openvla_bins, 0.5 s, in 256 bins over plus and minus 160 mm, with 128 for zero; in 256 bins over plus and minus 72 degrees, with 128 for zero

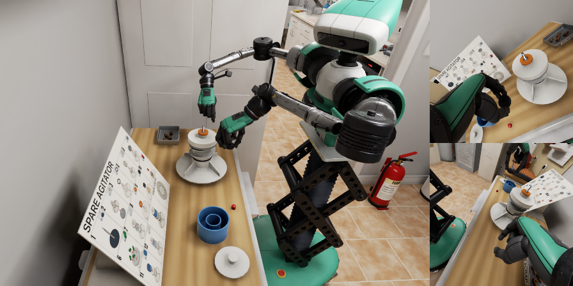R -6 -114 1270, 15 83 53, -9 55 -83, 8, tips 15 30 124, 15 63 125, 6 43 74, -10 40 66, -22 39 60. L 49 4 964, -7 83 56, 99 1 11, 23, tips 15 -24 124, 24 -63 126, 6 -62 125, -10 -43 56, -22 -42 51. Base. Camera 751, 6 -83 -56

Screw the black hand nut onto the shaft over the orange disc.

128 128 128 128 128 128 22 128 128 128 128 128 128 128 128 128 128 128 128 128 128 128 75 70 160 128 128 128 23 128 131 129 128 127 129 128 126 129 128 128 128 128 128 128 128 128 128
